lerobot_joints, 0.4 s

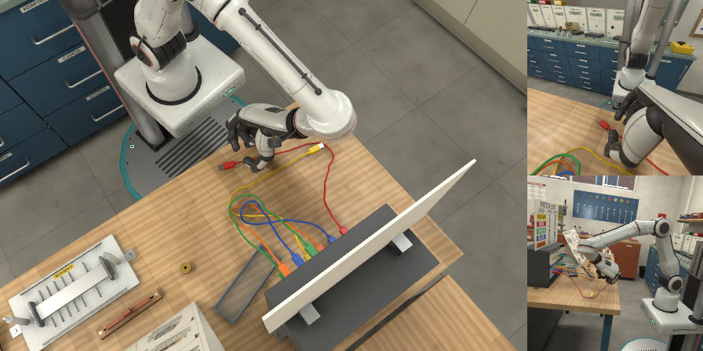R joints -5 20 95 -66 138 154, 451 -76 38, -8 -49 -87, -98 18 -1, 12, tips 24 43 155, 25 90 157, 9 62 105, -14 57 94, -30 56 85. Torso joints 372. Base. Camera 838 -335 955, -31 26 -91, 71 70 -4
{"j1.pos": -4.6, "j2.pos": 20.4, "j3.pos": 95.3, "j4.pos": -66.2, "j5.pos": 137.6, "j6.pos": 154.1, "grip.pos": 9, "thumb_x.pos": 24.0, "thumb_y.pos": 42.8, "thumb_z.pos": 155.0, "index_x.pos": 24.5, "index_y.pos": 89.8, "index_z.pos": 157.2, "middle_x.pos": 8.9, "middle_y.pos": 61.7, "middle_z.pos": 105.4, "ring_x.pos": -13.9, "ring_y.pos": 57.3, "ring_z.pos": 93.6, "little_x.pos": -30.4, "little_y.pos": 55.5, "little_z.pos": 85.1, "t1.pos": 371.6, "forward.pos": 0.0, "left.pos": 0.0, "turn_left.pos": 0.0}

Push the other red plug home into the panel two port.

{"j1.pos": -4.5, "j2.pos": 21.2, "j3.pos": 96.2, "j4.pos": -64.0, "j5.pos": 135.1, "j6.pos": 156.9, "grip.pos": 9, "thumb_x.pos": 24.1, "thumb_y.pos": 42.6, "thumb_z.pos": 155.0, "index_x.pos": 24.1, "index_y.pos": 89.9, "index_z.pos": 157.0, "middle_x.pos": 8.7, "middle_y.pos": 61.7, "middle_z.pos": 105.3, "ring_x.pos": -13.9, "ring_y.pos": 57.3, "ring_z.pos": 93.4, "little_x.pos": -29.6, "little_y.pos": 55.6, "little_z.pos": 84.8, "t1.pos": 371.7, "forward.pos": 0.0, "left.pos": 0.0, "turn_left.pos": 0.0}
